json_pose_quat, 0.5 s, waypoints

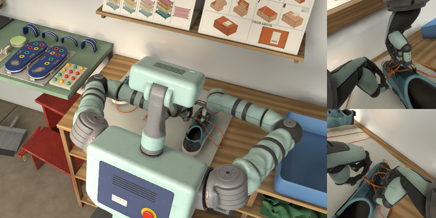R 535 -24 110, -22 20 -95, 98 7 -21, 5, tips 15 26 90, 15 52 92, 5 36 62. L 533 32 101, 22 -34 -92, -97 -4 -22, 0, tips 15 -32 90, 16 -43 92, 6 -38 53. Base. Camera -447 -247 1123, 66 28 -70, 43 -90 5
{"right": {"position": [0.535, -0.024, 0.110], "rotation": [0.151, -0.681, -0.716, 0.003], "gripper": 0.005, "thumb": [0.015, 0.026, 0.090], "index": [0.015, 0.052, 0.092], "middle": [0.005, 0.036, 0.062]}, "left": {"position": [0.533, 0.032, 0.101], "rotation": [0.041, 0.691, -0.693, 0.202], "gripper": 0.000, "thumb": [0.015, -0.032, 0.090], "index": [0.016, -0.043, 0.092], "middle": [0.006, -0.038, 0.053]}, "base": [0.000, 0.000, 0.000]}

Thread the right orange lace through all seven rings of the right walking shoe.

{"right": {"position": [0.536, -0.027, 0.113], "rotation": [0.152, -0.681, -0.716, 0.003], "gripper": 0.006, "middle": [0.005, 0.037, 0.062]}, "left": {"position": [0.533, 0.033, 0.101], "gripper": 0.001, "thumb": [0.016, -0.038, 0.087], "index": [0.017, -0.038, 0.088], "middle": [0.005, -0.038, 0.054]}}
